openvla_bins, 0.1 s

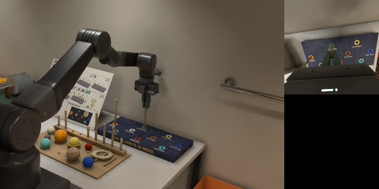R 19 52 1593, -2 91 41, 82 25 -51, 9. Base. Camera 731, 7 -94 -34

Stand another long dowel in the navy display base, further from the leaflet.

128 130 129 128 128 128 0 128 128 128
